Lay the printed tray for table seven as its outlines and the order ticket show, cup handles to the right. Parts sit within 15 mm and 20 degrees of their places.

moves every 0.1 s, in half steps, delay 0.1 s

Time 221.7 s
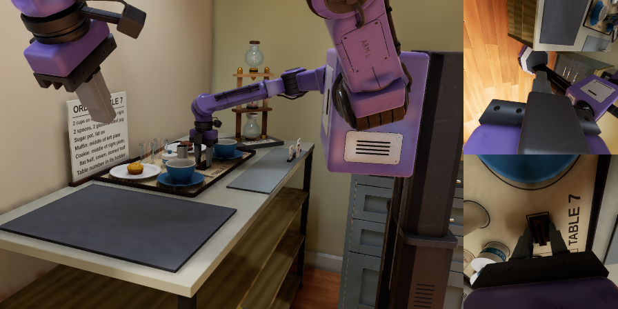C516 R475613619500600500593500462034e556535620 L457528389515585551534447577000e530480382

R533416514497502501500e549476518
R568422530
R601446544495502502500
R626470557495502502500
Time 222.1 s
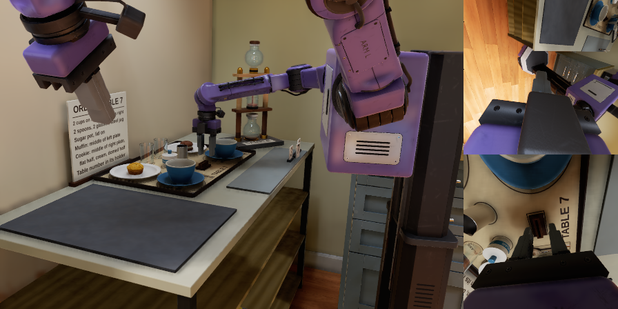C516 R479602620499600499592500462034e562531622 L457528389515584551534447577000e530480382

R637482561492502503492
R641488563493504501500
R639488562493504501500
R639488562493502501500
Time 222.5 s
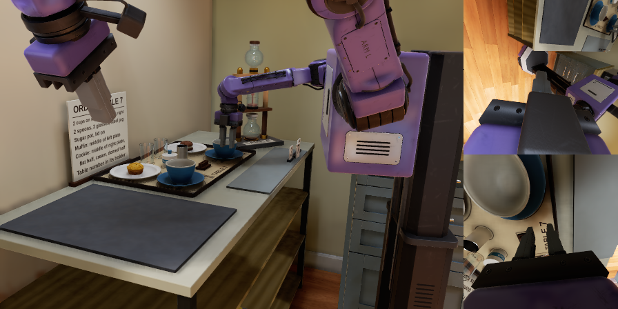C516 R502598631497600496592501460026e588525624 L457528389515585551534447577000e530480382

R639488562493502501500
R639488562492502503500e611466468
R639490562493504501500e600466464
R639488562493504501500
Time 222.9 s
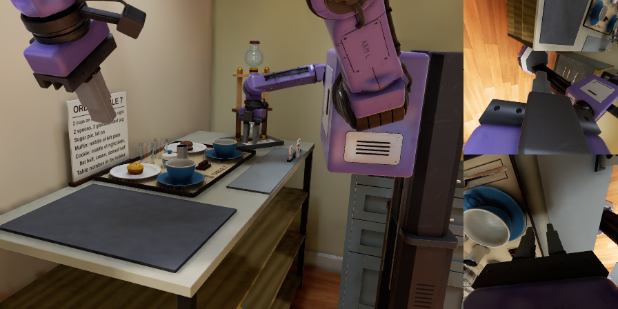C516 R521596640496600492591501459026e602521621 L457528389515585551534447577000e530480382

R639488562493502501500
R639486562493502501500
R639488562492502503500
R635488561
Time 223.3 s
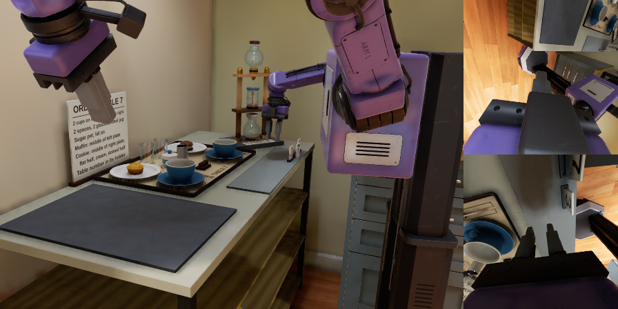C516 R546594651494599488590500457026e619516613 L457528389515585551534447577000e530481382

R628490558493502501500
R601492544496502500500
R571494532496502500500
R539498516
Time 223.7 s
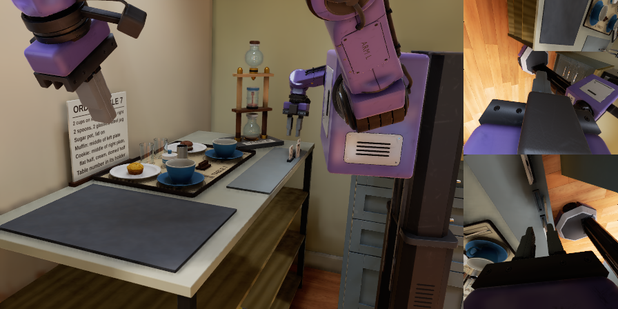C516 R564592659493599485590500456026e625516609 L457528389515585551535447577000e530481382

hold
hold
hold
hold
hold
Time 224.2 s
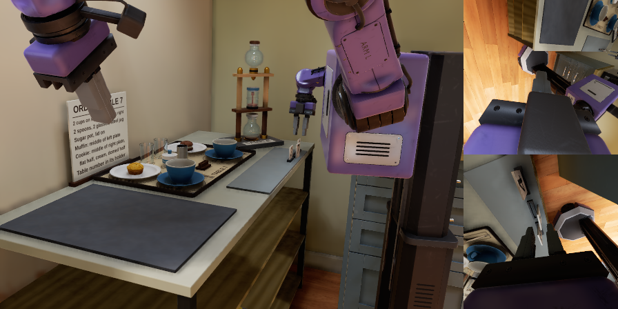C516 R569592661492598484590500456026e626516608 L457528389515585551534447577000e530481382

hold
R498520499
R499540497
R497562497
R497570497
R497560497
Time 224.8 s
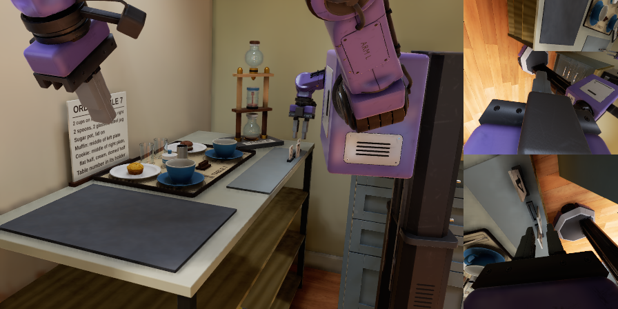C516 R569599660493598484590500456026e625518609 L457528389515585551534447577000e530481382

R499544497
R501524498
hold
hold
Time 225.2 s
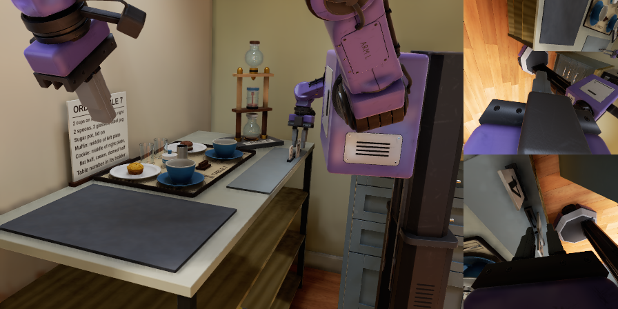C516 R569605660493598484590500456026e624519610 L457528389515585551534447577000e530481382

R500500500500500500474
hold
hold
hold
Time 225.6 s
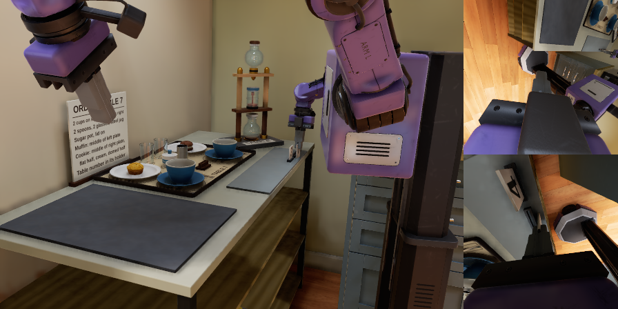C516 R569606660493598484590500456003e624520610 L457528389515585551534447577000e530481382

R500496500
R500484500
R500466500
R501444498
R501430498
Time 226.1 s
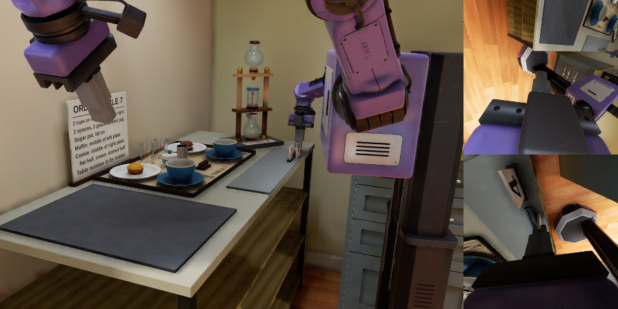C516 R569603660493598484590500456003e625518609 L457528389515585551534447577000e530481382

R501444498500500500500
hold
hold
R500498500
